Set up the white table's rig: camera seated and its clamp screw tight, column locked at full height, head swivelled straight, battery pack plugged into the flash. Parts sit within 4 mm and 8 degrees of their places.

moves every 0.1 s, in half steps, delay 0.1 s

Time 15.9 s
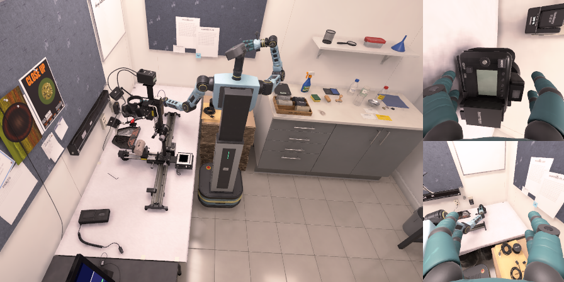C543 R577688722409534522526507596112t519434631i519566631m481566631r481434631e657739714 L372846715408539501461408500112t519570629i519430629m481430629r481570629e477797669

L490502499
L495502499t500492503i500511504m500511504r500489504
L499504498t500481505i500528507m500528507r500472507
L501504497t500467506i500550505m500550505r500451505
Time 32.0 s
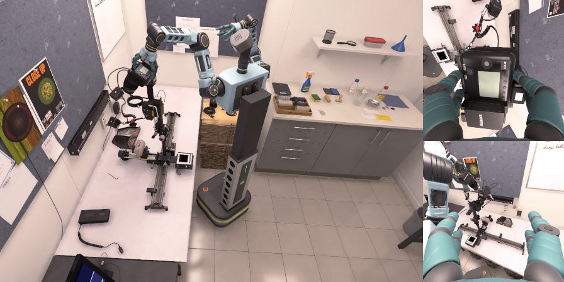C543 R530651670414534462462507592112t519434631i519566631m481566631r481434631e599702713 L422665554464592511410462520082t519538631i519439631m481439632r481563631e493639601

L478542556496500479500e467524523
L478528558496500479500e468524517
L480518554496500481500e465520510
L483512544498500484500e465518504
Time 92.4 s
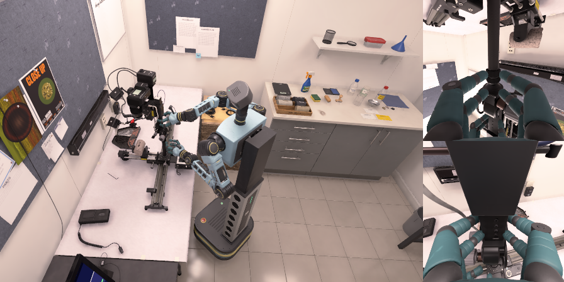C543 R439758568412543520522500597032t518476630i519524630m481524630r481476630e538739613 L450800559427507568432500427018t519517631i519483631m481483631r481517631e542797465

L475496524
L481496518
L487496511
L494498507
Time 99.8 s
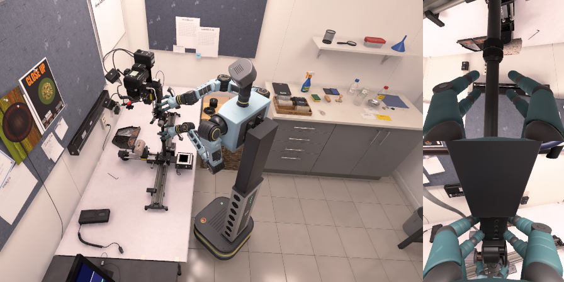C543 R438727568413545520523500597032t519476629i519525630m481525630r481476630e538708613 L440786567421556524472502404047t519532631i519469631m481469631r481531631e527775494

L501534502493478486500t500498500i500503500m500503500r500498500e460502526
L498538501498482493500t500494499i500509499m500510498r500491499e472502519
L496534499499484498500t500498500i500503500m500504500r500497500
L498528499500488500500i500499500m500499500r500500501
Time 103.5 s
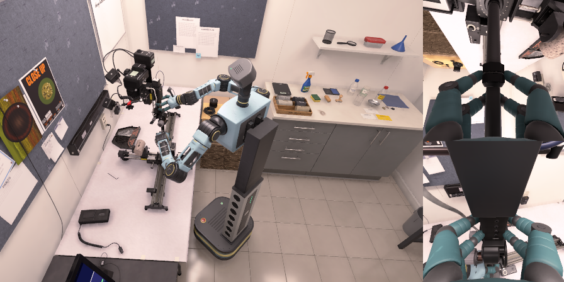C543 R438727568413545520523500597032t519476629i519525630m481525630r481476630e538708613 L440795570495562578400500493028t519521629i519478631m481495626r481504625e474751456

L505496497499548502500
L505496497499550502500
L505496497501548502500
L505496497502548501500
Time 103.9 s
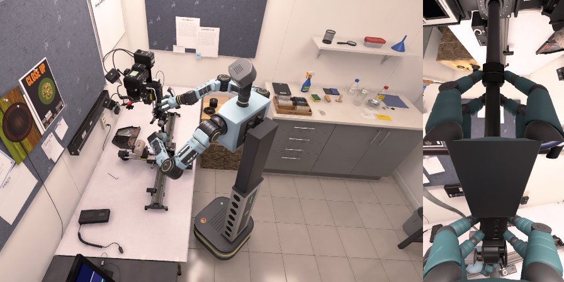C543 R438727568413545520522500597032t519476629i519525630m481525630r481476630e538708613 L440795570516562577402501519028t519521629i519477631m481495626r481503624e470750461

L505496497502540501500t499463480i501553455
L505496495499532502500
L506496493499520502500t498465481i501554453m500535466
hold
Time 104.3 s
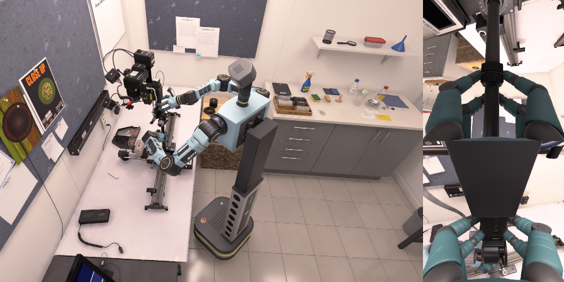C543 R438727568413545520522500597032t519476629i519525630m481524630r481476630e538708613 L441795570529561574407501536028t520520629i519476632m481495627r481503625e468751466

L506496493499508502500
hold
hold
L505496497500500500500
Lt500466482i501554453m500535467
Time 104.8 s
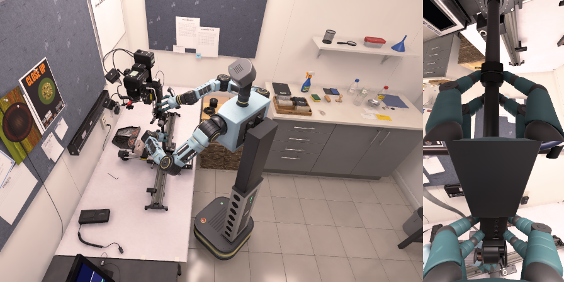C543 R438727568413545520522500597032t519476629i519525630m481525630r481476630e538708613 L441795570530561574407501537028t519520629i519476632m481495627r481503625e468751466

hold
hold
L505496497500500500500
hold
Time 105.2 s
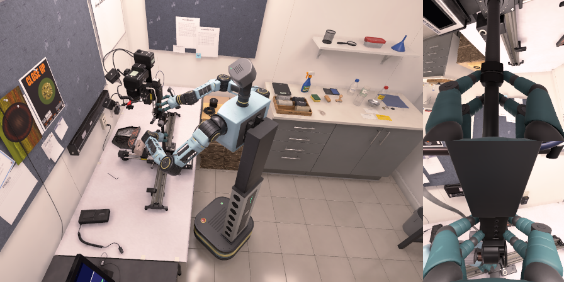C543 R438727568413545520523500597032t519476629i519525630m481525630r481476630e538708613 L441795570529560574406501535027t519520629i519476632m481495627r481503625e468751466

Lm500534467r500469471
Lm500533467r500470471
Lt499466483i500554452
L505496495499504502500t499480492i500538480m500520484r500483486
R502472499 L506496493499508504500t500498499i500504499m500499499r500502499
R502474499 L506496491497510505500t500502500i500498500m500494501r500507501
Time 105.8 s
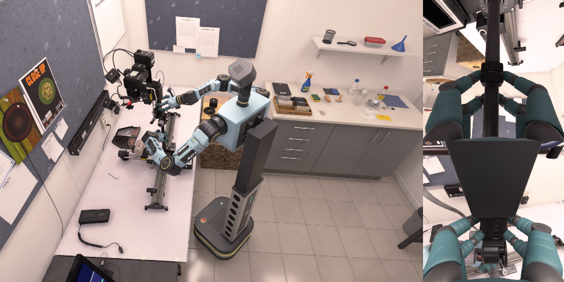C543 R438727568413545520523500597032t519476629i519525630m481525630r481476630e538708613 L441795570529560574406501535029t519520629i519475632m481493626r481504624e468751466

R502478501 L506498491t500504500i500496499m500492501r500508501
R502482501500498506500 L506496491t500501500i500499499m500495501r500505501
R502484499500494506500 Lt500502500i500497500m500496501r500504501
R502486499501490504500 L502490492t500509501i500494500m500484503r500516504
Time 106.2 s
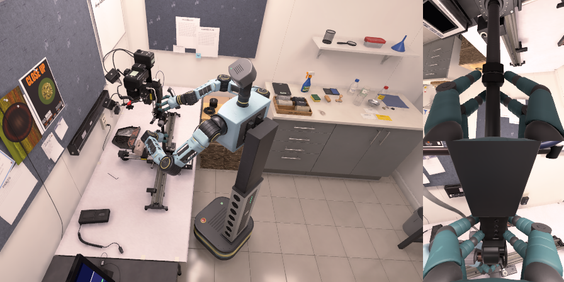C543 R438727568412544520522500598032t519476629i519525630m481525630r481476630e538708613 L441795569530562573408500539036t519525629i519472632m481487627r481511625e468751466

R502486499501484504500 L496484482t500512501i500495499m500482503r500519505
R502486499499480502500 L492472469t500511501i500496499m500483503r500519505
R502486499499476504500 L485462457t500502501m500489502r500513503
R502486499499474504500 L482452445m500494501
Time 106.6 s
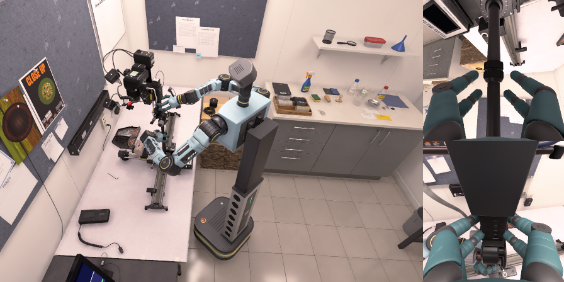C543 R438727568411544512514500599032t519476629i519525630m481524630r481476630e540708616 L439792565530562572408500538053t519536631i519467631m481469631r481530630e467749463

R502486499501474504500 L480444437
R501486498501478504500 L486442428
R499486498501482504500r500545467 L500442423
L522444417m500501500e510426424
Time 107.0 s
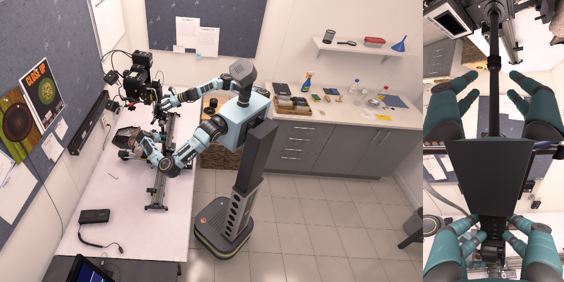C543 R439727568410544502503501600033t519476629i519524630m481523629r481480629e543709620 L436783554530562573408500538050t519533631i519467631m481467631r481533631e467741454

L546446415e523414413
L564446416502504499500e547442417
L574448417e576488427
L575448413e598522437
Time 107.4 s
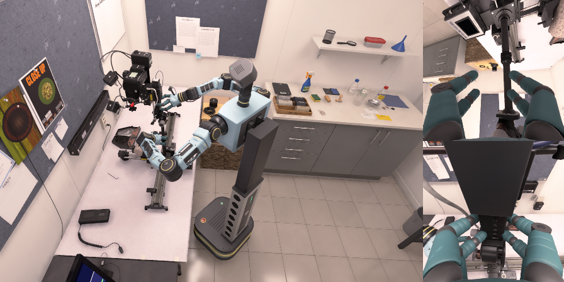C543 R439727568410544501501501600033t519476629i519524630m481523629r481480629e543709620 L445774540531561573408500539050t519533631i519467631m481467631r481533631e474731440

L575448406500500500500e612532445
L574450404e619540458
L573452406e623548475
L572452410e619558495
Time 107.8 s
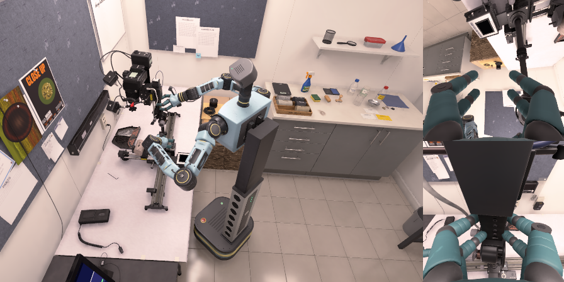C543 R439727568410544501501501600033t519476629i519524630m481523629r481480629e543709620 L457765526530561573408499539050t519533631i519467631m481467631r481533631e495738431

L569454415e611562511
L559462427e590554520
L546472444e564536517
L531482463
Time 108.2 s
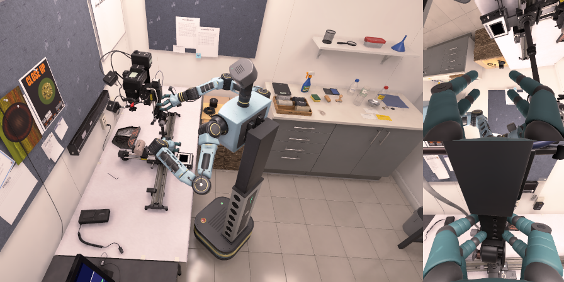C543 R439727568410544501501501600033t519476629i519524630m481523629r481480629e543709620 L466758513530562573408499538050t519533631i519467631m481467631r481533631e512747433

L518490480
L509496490
hold
hold
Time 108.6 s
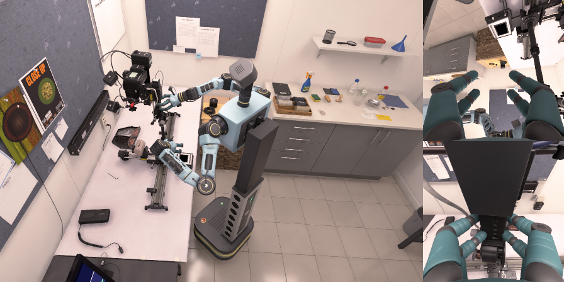C543 R439727568410544501501501600033t519476629i519524630m481523629r481480629e543709620 L468757511531561573408500539050t519533631i519467631m481467631r481533631e514748434

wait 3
R499488496501494504500
hold
R500488494501492504500
R500488494501490502500
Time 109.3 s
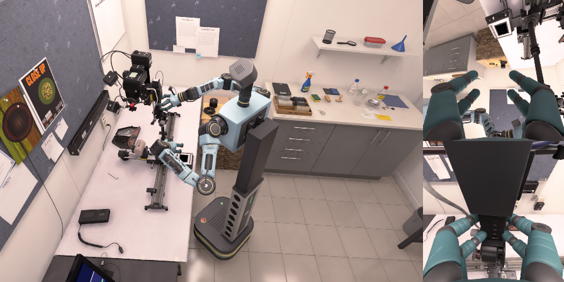C543 R439727568410544500500501600033t519475629i519524630m481523629r481480629e543709620 L468757511531561573408500539050t519533631i519467631m481467631r481533631e514748434

R500490494501488502500
R500490494501488504500
R500490494501488504500
R500492494501488504500
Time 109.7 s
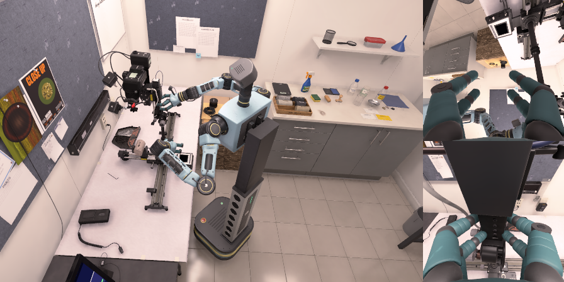C543 R439727568410544496496501600033t519475629i519524630m481523629r481480629e544709621 L468757511531561573408500539050t519533631i519467631m481467631r481533631e514748434

hold
R500492494501490502500
R500492494501490502500
hold
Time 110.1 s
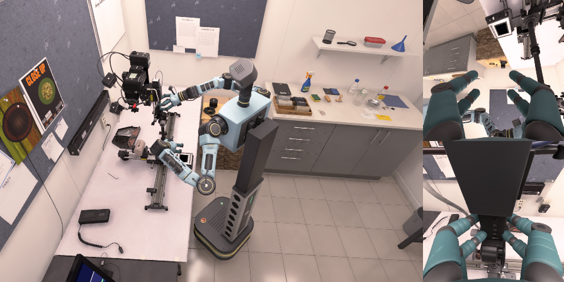C543 R439727568410544492492501600033t519475629i519524630m481523629r481480629e545709622 L468757511531561573408500539050t519533631i519467631m481467631r481533631e514748434

hold
hold
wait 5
R503498497500500500500
hold
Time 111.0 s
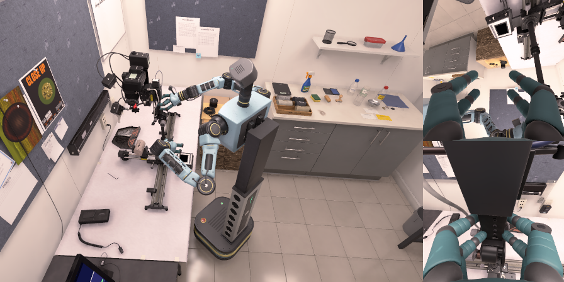C543 R439727568410544492491501600033t519475629i519524630m481523629r481480629e545709622 L468757511531561573408500539050t519533631i519467631m481467631r481533631e514748434

hold
hold
R502498499500500500500
L502498499
hold
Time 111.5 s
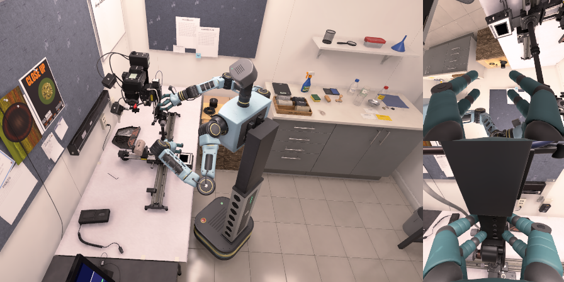C543 R439727568411545493493501600033t519475629i519524630m481523629r481480629e545708622 L468757511531561573408500539050t519533631i519467631m481467631r481533631e514748434

hold
R502498499500500500500
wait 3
Rt499534483i500452468m500453468r500544469
R503496497501496504500t499529488i500458476m500459476r500538477
R502494494502492507500t499521492i500468485m500469485r500529486
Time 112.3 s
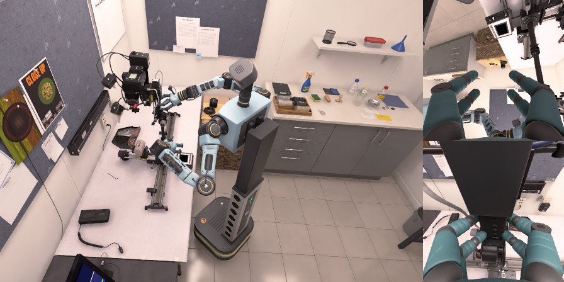C543 R439727568411545493493501600033t519475629i519524630m481523629r481480629e545708622 L468757511531561573408500539050t519533631i519467631m481467631r481533631e514748434

R500494494502492507500t500508498i500487496m500487496r500512496
Rt500499500i500501500m500501500r500499500
Rt500497500i500502500m500503500r500497500
Ri500502500m500503500r500496500
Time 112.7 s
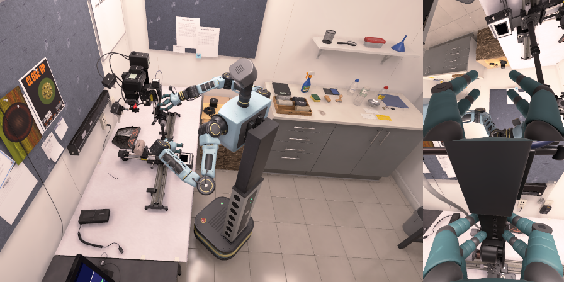C543 R439727568410543491490500599037t519474630i519527630m481525630r481480629e545709623 L468757511531562573408500539050t519533631i519467631m481467631r481533631e514748434

R501494496
R501496498
Rm500499500r500497501
Rt500498500i500501500m500502500r500492501
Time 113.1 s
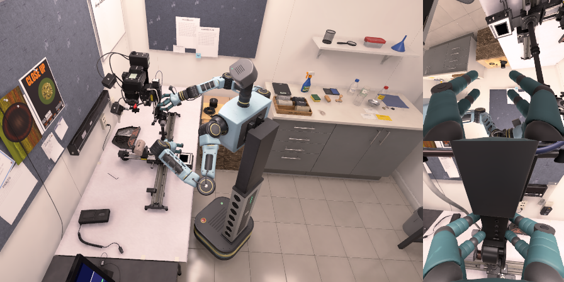C543 R439726567410543490489500599042t519472630i519530630m481528630r481477628e546709623 L468757511531561573408500539050t519533631i519467631m481467631r481533631e514748434

Rt500496501i500502501m500504501r500489502
Ri500503501m500506501r500489502
Rt500497501i500503501r500494502
R506498502t500496501i500503501m500504501r500497501
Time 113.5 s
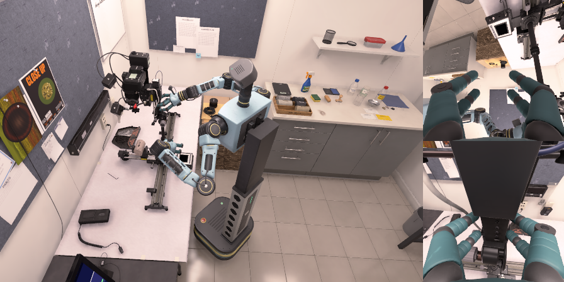C543 R438726567410542490489500599048t519468631i519532631m481532631r481467630e545709623 L468757510531561573408500539050t519533631i519467631m481467631r481533631e514748434

R516492502
R528486503i500502500
R548476507m500501500
R568470508t499500500i500499500m500499500r500501500
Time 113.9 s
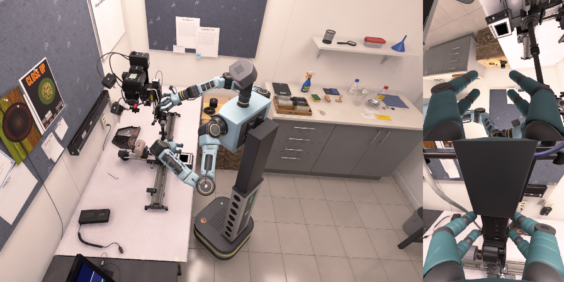C543 R441725567410542490489500599054t519465632i519535631m481535631r481465631e547708625 L468757511531561573408500539050t519533631i519467631m481467631r481533631e514748434

R584462510t499505499i500492499m500493499r500507499
R594456511t500504500i500496500m500496500r500504500
R597454510t500511498i500485497m500484497r500515497
R593456509t500502500i500499500m500499500r500501500
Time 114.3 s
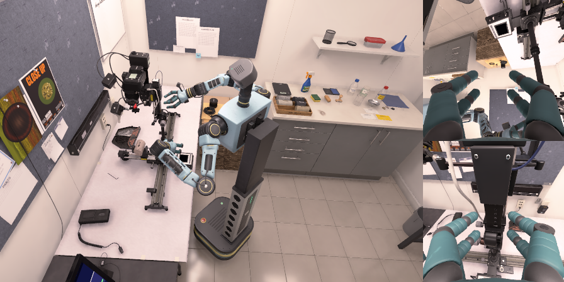C543 R454719569410542490489500599045t519469631i519530631m481531631r481469631e556705632 L468757511531561573408500539050t519533631i519467631m481467631r481533631e514748434

R575464508
R555474504i500505501
R532484503r500497501
hold
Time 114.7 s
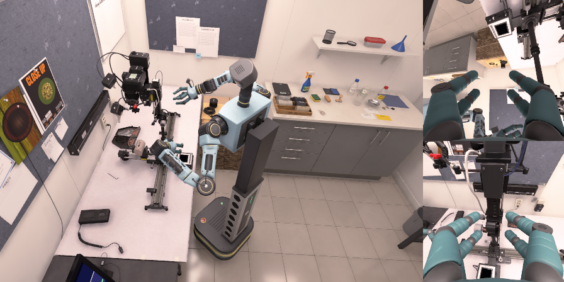C543 R465713570410542490489500599042t518470631i519529631m481529631r481471631e561703635 L468757511531561573408500539050t519533631i519467631m481467631r481533631e514748434

hold
hold
hold
B500500502
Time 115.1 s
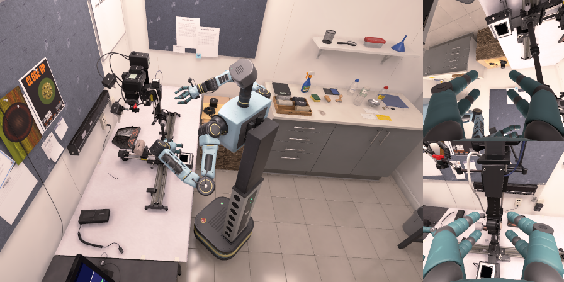C543 R466713570410542490489500599043t518470631i519530631m481530631r481470631e562703635 L468757511531561573408500539050t519533631i519467631m481467631r481533631e514748434

B499502508
B498504518
B497506528
L501500496500500500500 B495508538
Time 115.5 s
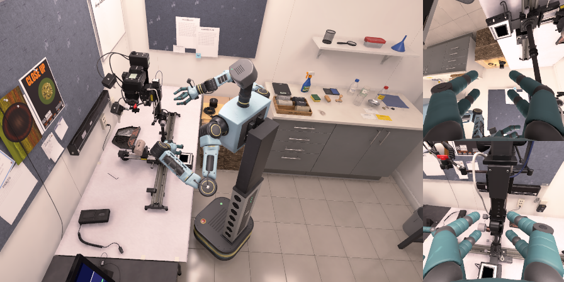C543 R464713564410542486485500599043t518470631i519530631m481530631r481470631e556703633 L469757505527562574406500535050t519533631i519467631m481467631r481533631e518748430

B494510547
B493511555
B492512562
B491514568
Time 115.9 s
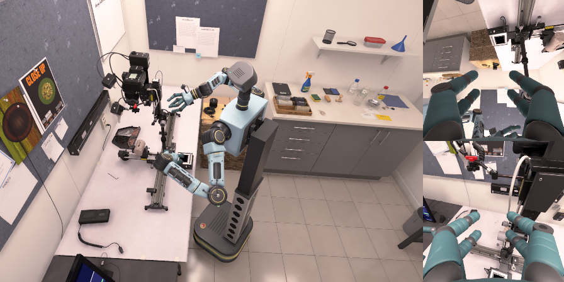C543 R457713542414542472470500595043t518470631i519530631m481530631r481470631e538703625 L471758484515562577402500520050t519533631i519467631m481467631r481533631e532748418

L504498500 B490515574
B490516578
B490517582
B489517583
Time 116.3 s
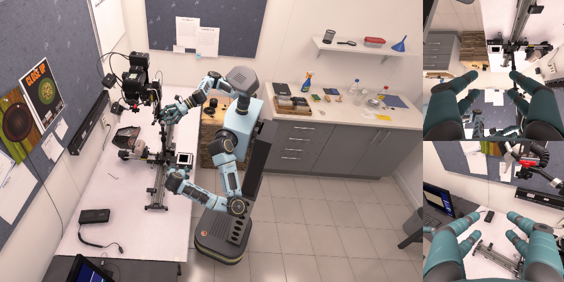C543 R454713508422542454449500586043t518470631i519530631m481530631r481470631e514703607 L481757455498562579400500497050t519533631i519467631m481467631r481533631e555748404

B489517584
B489517582
B490516580
B490515577
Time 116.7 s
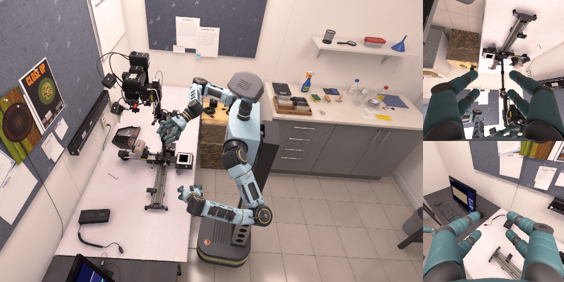C543 R460713473436542436430500571043t518470631i519530631m481530631r481470631e494703584 L498757427479561576404500473050t519533631i519467631m481467631r481533631e582748396

B490515573
B491514567
B492512560
B494510552
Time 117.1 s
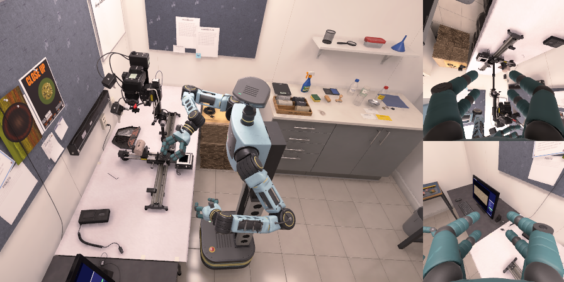C543 R470713445449542425417500556043t518470631i519530631m481530631r481470631e482703561 L517757408464561570411500455050t519533631i519467631m481467631r481533631e606748394

B495509544
B496507535
B497505525
B498503515
